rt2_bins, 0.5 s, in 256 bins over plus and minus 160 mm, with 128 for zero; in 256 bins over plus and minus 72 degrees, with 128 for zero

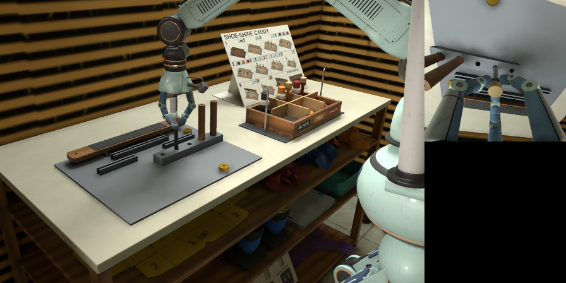R 495 307 116, 0 1 -100, 30 96 1, 19, tips 0 -17 146, 15 8 146, -16 9 147. Base. Camera -284 945 527, 64 -64 -43, -70 -71 2

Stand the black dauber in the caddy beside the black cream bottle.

0 128 104 203 128 128 127 248 128 128 128 128 128 128 128 128 128 128 128 128
